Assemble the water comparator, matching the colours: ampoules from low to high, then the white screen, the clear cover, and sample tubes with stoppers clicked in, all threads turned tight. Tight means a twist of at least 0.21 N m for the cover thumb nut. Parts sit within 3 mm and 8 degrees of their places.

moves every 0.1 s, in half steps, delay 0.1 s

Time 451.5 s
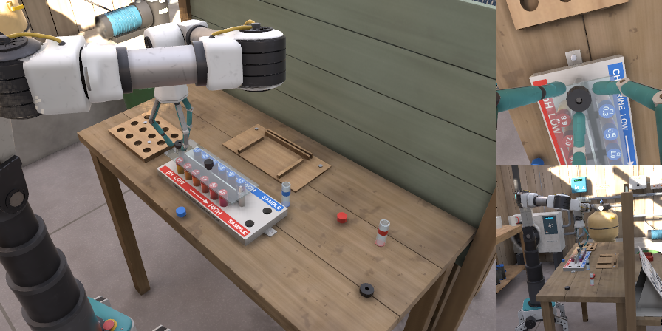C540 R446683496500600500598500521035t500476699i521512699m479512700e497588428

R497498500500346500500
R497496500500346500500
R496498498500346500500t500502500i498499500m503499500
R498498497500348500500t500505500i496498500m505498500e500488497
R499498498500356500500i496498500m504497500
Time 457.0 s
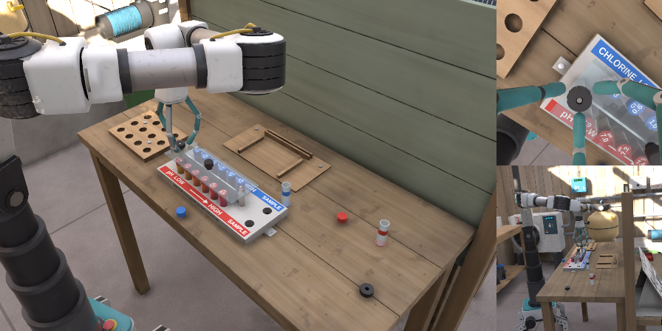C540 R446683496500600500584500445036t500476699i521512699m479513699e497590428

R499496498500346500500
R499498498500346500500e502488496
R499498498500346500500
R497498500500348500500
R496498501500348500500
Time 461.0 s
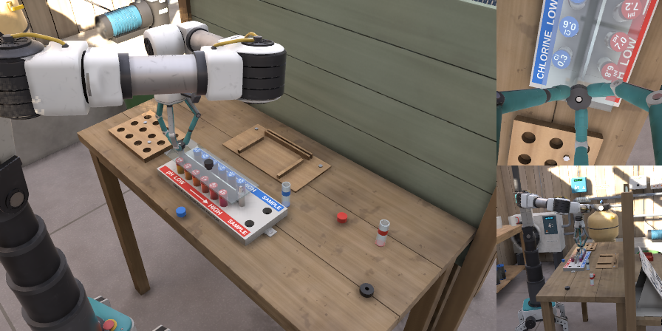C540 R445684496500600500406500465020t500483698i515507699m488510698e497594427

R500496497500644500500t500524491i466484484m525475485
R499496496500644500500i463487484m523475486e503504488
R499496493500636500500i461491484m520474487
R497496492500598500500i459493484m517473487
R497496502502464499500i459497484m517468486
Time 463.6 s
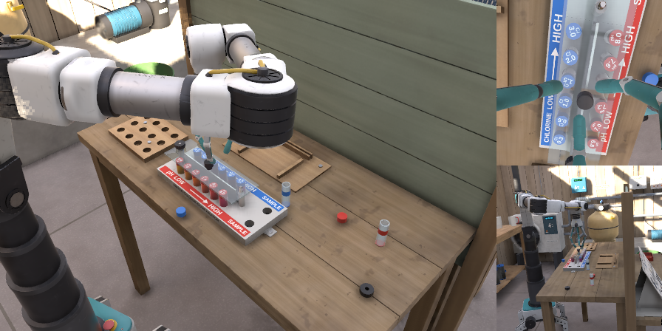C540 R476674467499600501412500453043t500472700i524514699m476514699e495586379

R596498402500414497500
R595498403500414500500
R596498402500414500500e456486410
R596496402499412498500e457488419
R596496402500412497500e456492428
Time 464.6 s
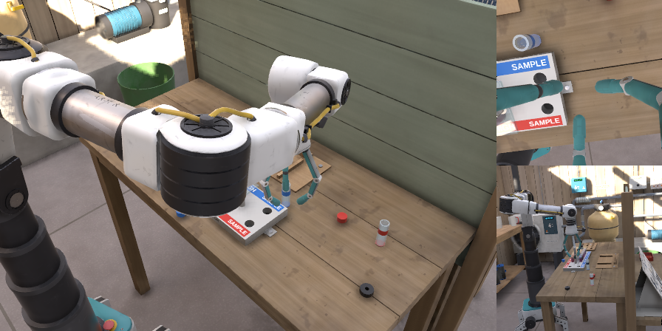C540 R516674428499600500512500401043t500472700i524514699m476514699e479581349

R596498402502414499500
R593498405500412497500e491504489
R590498407500410497500e498508497
R578502419500406497500e501508502
R562506434499404498500e505506506
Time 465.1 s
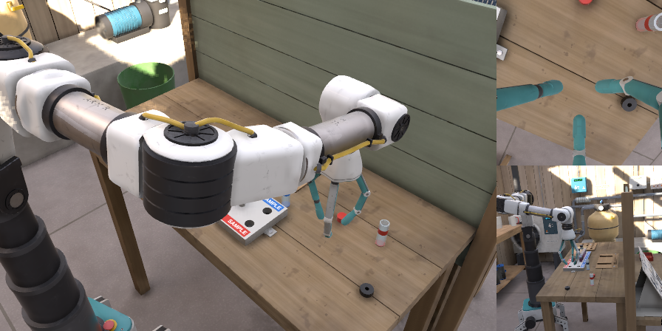C540 R539674405499600501573501432043t500472700i524514699m476514699e476581344

R554520445499416498500e513510513
R557544446499444498500
R557568446
R544590453
R527590469
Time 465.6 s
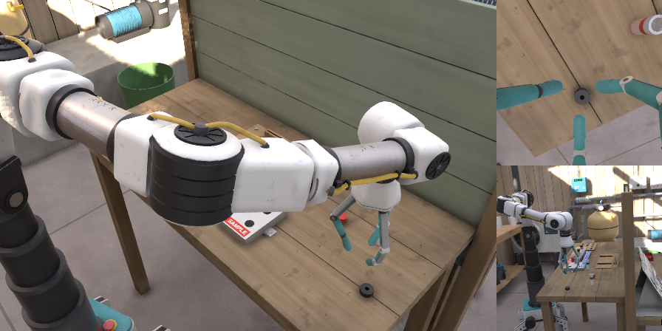C540 R551681394499600500596501470043t500472700i524514699m476514699e478582347

R512572486
R502544493
R497520500
hold
R496498501
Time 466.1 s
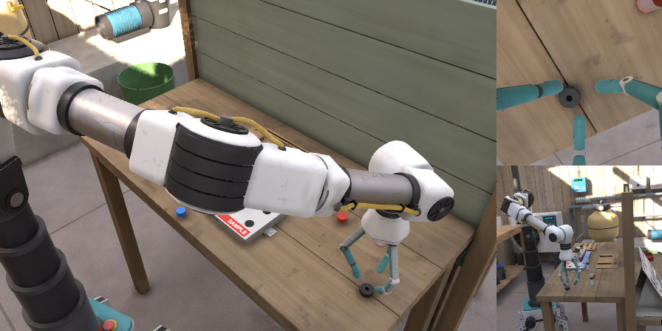C540 R555696389499600500596501471043t500472700i524514699m476514699e482584352

hold
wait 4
R494496502
hold
hold
hold
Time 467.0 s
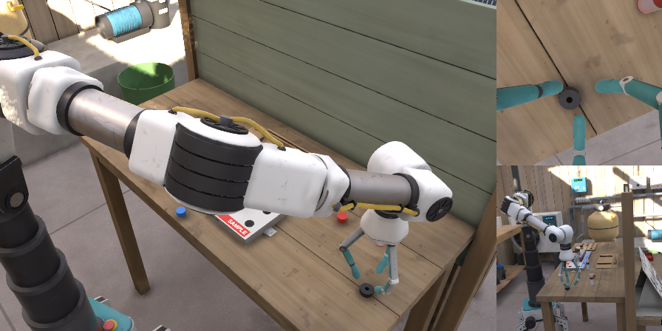C540 R555695390500600500596500471043t500472700i524514699m476514699e482584352

R490498490500502500500
R484502482
R481512479499504498500
R483524485
R489528493
R494524499
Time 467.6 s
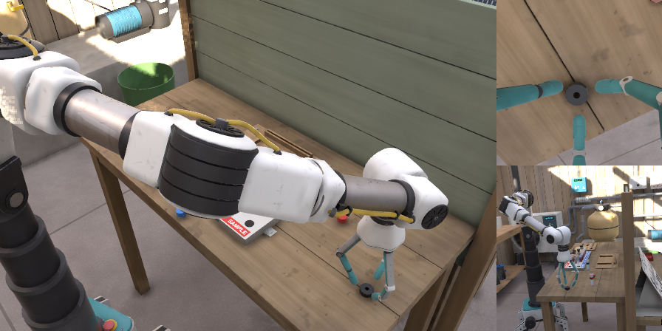C540 R553698387500600500595500469043t500472700i524514699m476514699e481583351

R496514501
hold
hold
Rt500503500i498499500m502499500
Rt500508500i493496500m506496500
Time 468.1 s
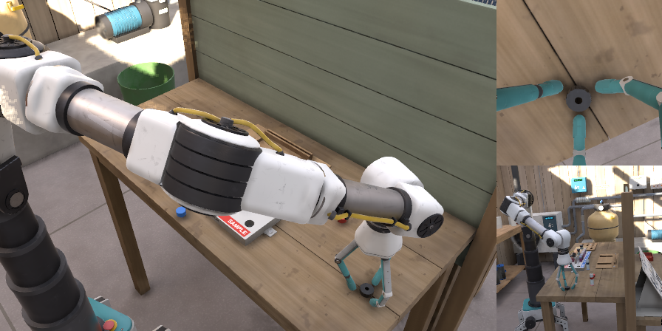C540 R553701387500600500595500469043t500472700i524514699m476514699e481584352

Rt500507500i495497500m505497500
Rt500505499i494496499m506496499
Rt500502500i499499500m501500500
Rt500504500i496498500m503498500
Rm502499501
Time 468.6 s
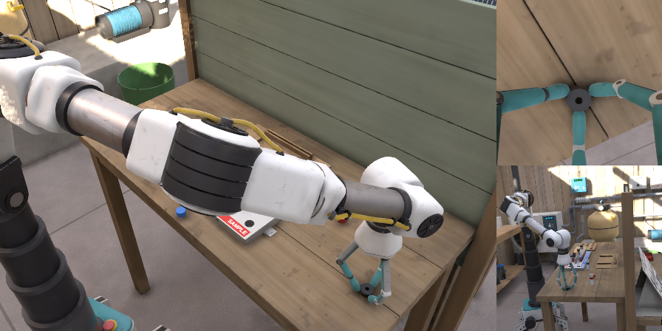C540 R553701387500600500595500469026t500480699i517509699m483510699e481584352

Rt500500501m503498500
Rt500505498i493496498m507496498
Rt500512495i486491494m514492494
R496492501t500517494i481489492m519490492
R496474501i481488492m518489493
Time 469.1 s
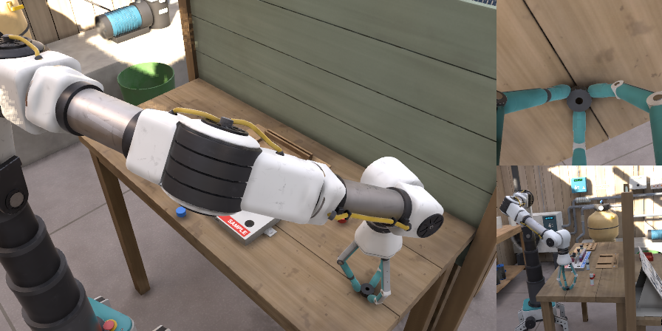C540 R553701387500600500595500469021t500483698i515509699m485509699e481584351

R494452502t500515495e491500489
R486418508m517488493e480498475
R476394518
R462386532500498500500
R449400545500494500500
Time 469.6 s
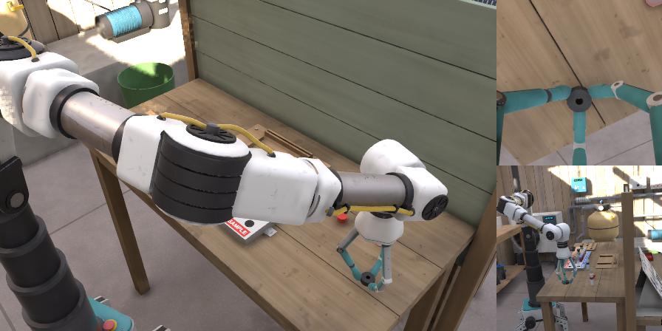C540 R551690388501600500595499469021t500484698i514509699m485509699e478583347

R449430545500480500500
R456456542501466502500
R460476536500458503500
R458484540500454503500
R450488547498452501500i482487492e500504500
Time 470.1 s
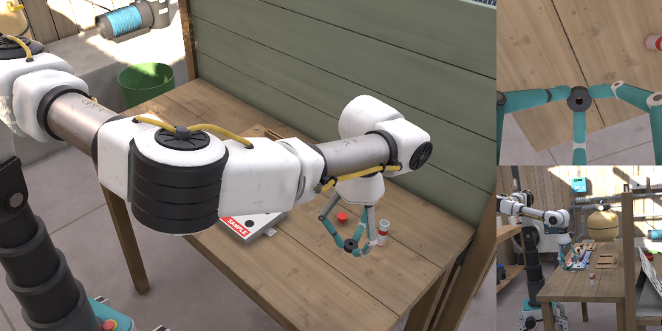C540 R541676397500600500599500488021t500484698i514509699m485509699e473579342

R442490555500452500500e500504500
R434494562500454500500e501504502
R429496565501454502500e508506507
R429498568501454502500
R429496571501452502500
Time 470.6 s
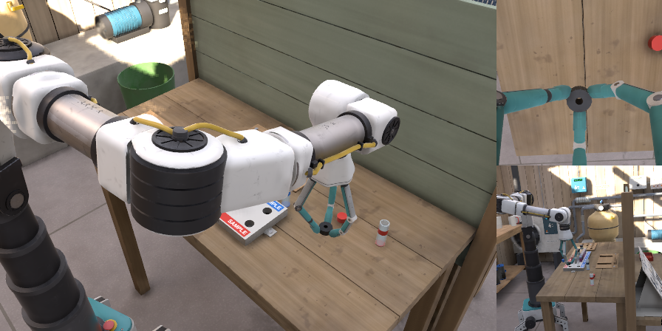C540 R530675408500600500598500520021t500483698i514509699m485509699e473580342

R427500569500452500500
R427498569500452500500
R426498568500454500500
R426496568501454502500e521508527
R426498568501454502500e523510530
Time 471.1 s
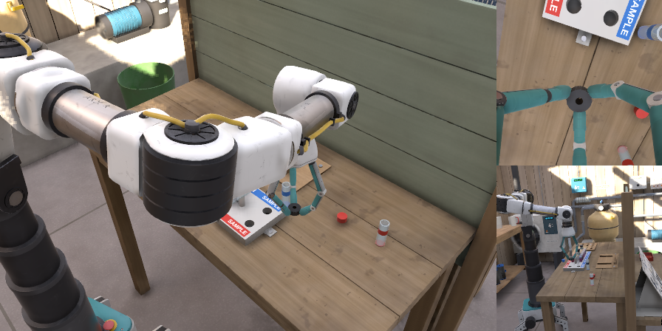C540 R514675424501600500583500555021t500483698i514509699m485509699e477580346

R429498568500454500500i483486492e526512533
R429496568500452500500
R427496569500452500500
R426498568500452500500
R428498567500454500500
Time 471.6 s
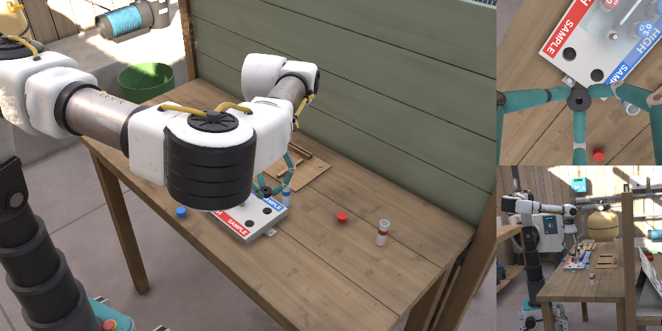C540 R499675439500600500559500581021t500483698i515508699m485509698e484582355

R436502558500458500500
R448506548501466502500
R466516531501478502500t500514495m517487492
R479522516
R489518506
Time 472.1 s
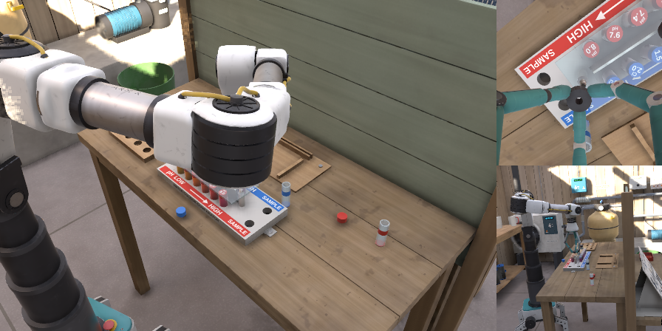C540 R489676449500600500537500593021t500483698i515508699m485509698e488583363

Rm516488493
hold
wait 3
R497498500
R499500498499500498500
hold
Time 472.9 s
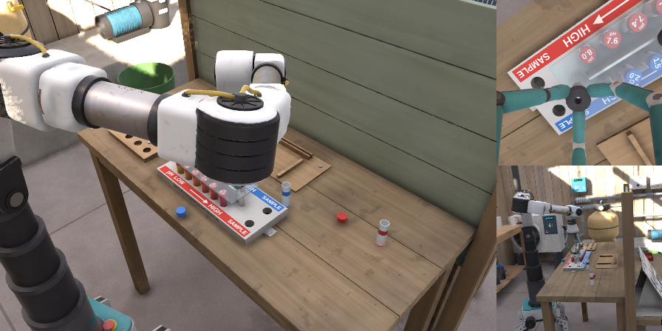C540 R488679450500600500536500593021t500482699i515507698m485508698e489584364

hold
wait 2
R494500499
R494506499
R494510499
R494512499m515488494
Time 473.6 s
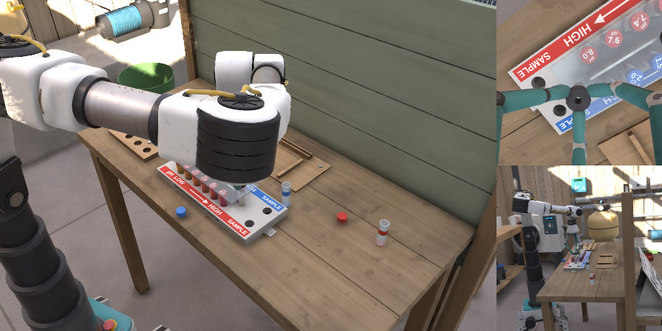C540 R488680450500600500536500593021t500482699i515507698m485508698e489584364

R496512498
R496512498
R497508500
R497504500
hold
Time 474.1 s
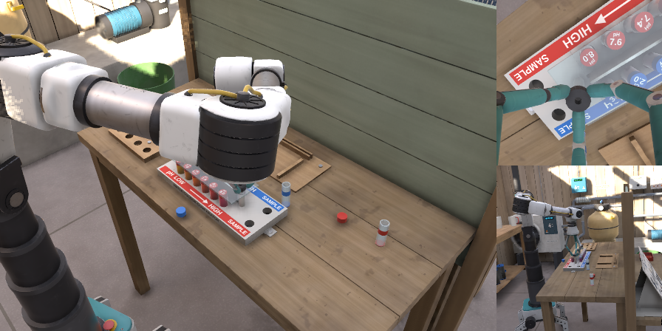C540 R488683450500600500536500593021t500482698i514508698m485508698e490584365

R496498498
hold
hold
R496498498500548500500t500523492i475482488m525482488
R498498497500598500500t500526490i472480485m529480485
R498496497500636500500i471479485
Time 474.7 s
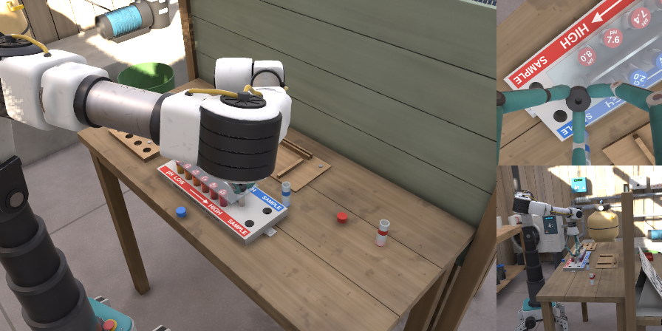C540 R488683450500600500556500583020t500483698i514507698m485508698e490584365

R496496498500648500500
R497494500502652499500
R497494500502652499500m528479486
R497494500502652499500
R497494500500650500500
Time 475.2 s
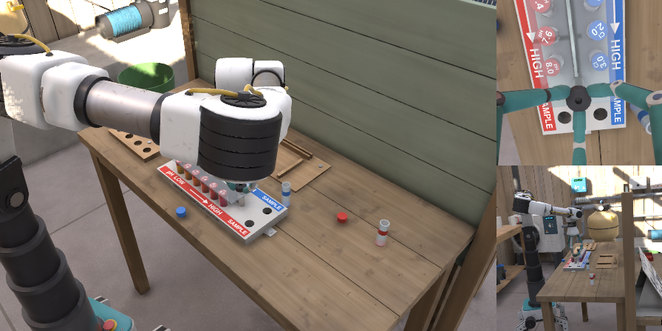C540 R488683450501600500599499488020t500483698i515507698m486508698e489584365

R497494500500652500500
R497494500502652499500e498502494
R497494500502652499500i470480485m527478486
R497494500502650499500
R497494500500650500500
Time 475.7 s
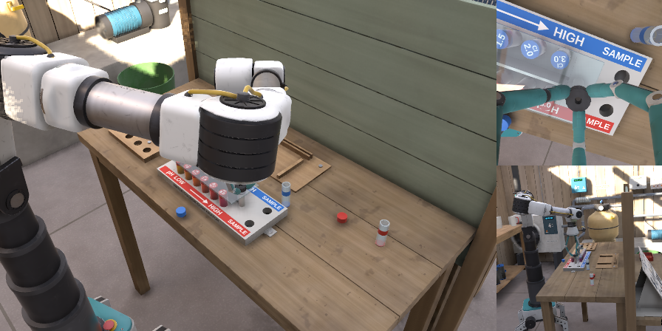C540 R488683449500600500534500406020t500483698i514507698m485508698e489584365

R497494502500650500500
R497494502502652499500
R498494501502652499500
R498494501502652499500
R498494501502650499500
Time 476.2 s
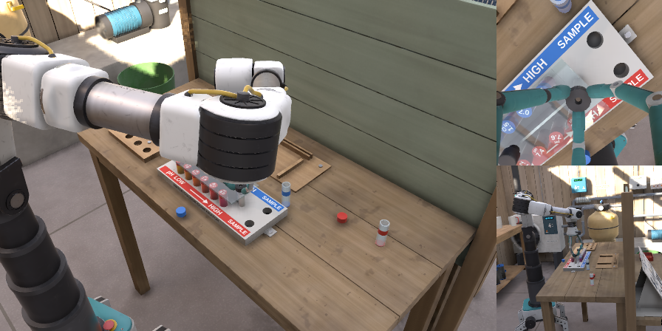C540 R488683450500600500431500428020t500483698i514508698m485508698e489584365

R498494501502650499500i472478485m528478485
R498494501500650500500
R500494500500652500500
R500494500500652500500
R500494500502652499500
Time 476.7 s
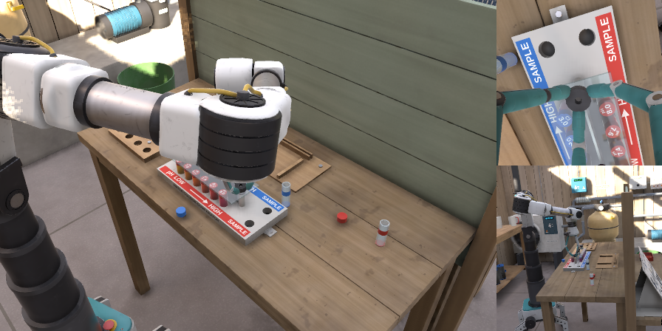C540 R487683450500600500402500518020t500483698i514507698m485508698e489584365

R500494500502650499500t500520494i478484490m521483490
R499494498500650500500t500507498i492494497m507494497
R499494498500634500500t500499500i500501500m499500500
R499494498500552500500i500501500m499500500
R499496498500458500500t500499500i500501500m498500500
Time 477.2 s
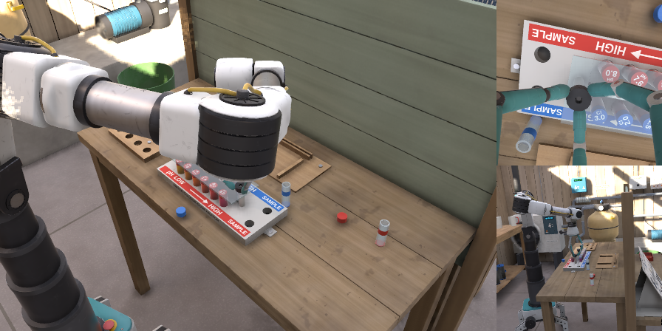C540 R488683450500600500467500594024t500481699i517508699m485510699e489583365

R498496497499386498500t500498500i501501500m498500500
R497498500499356498500t500497500i502501499m497501500
R496498498499348498500i502499499m498501500
R497498500500348500500
R496498498500348500500t500499500i502501500m498501500
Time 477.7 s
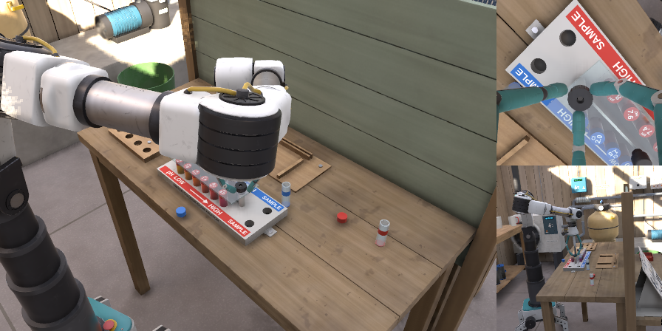C540 R488683450500600500404500529030t500478699i519510698m481510699e489583365

R497498500500348500500t500498501i502502501m498502501
R497498500499346498500
R497496500499346498500
R497496500499346498500i500501500
R496496498500348500500
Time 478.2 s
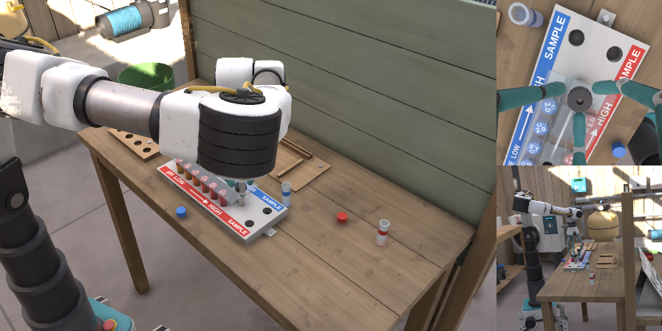C540 R488683450500600500425500434035t500476700i521512699m479512700e490583365

R496498498500348500500
R497498500500348500500
R497498500500346500500
R496498501500346500500
R497498500500346500500
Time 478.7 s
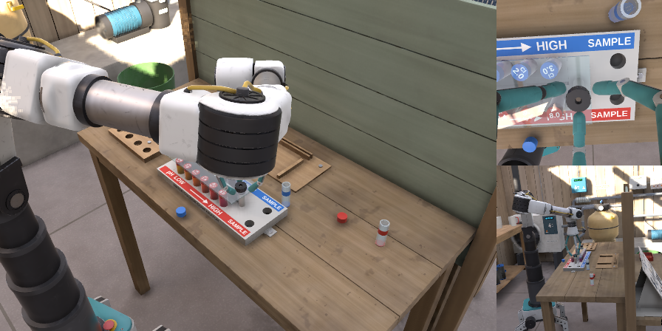C540 R488683450500600500537500407035t500476700i521512699m479512700e490583365

R497496500500348500500
R497496500500348500500
R497498500499348498500
R497498500500346500500
R497498500500346500500
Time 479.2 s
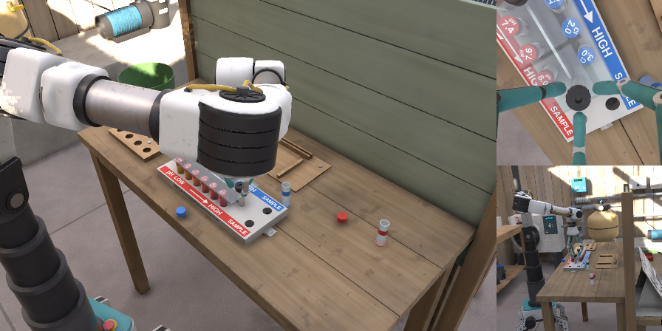C540 R488683450500600500598500482035t500476700i521512699m479512700e490582365

R497498500500346500500
R497496500500348500500t500503500i498499500m503498500
R497496500500348500500t500505500i496498500m504497500
R497498500500364500500t500505500i496498500m504497500
R497498500500446500500t500504500i496498500m504498500
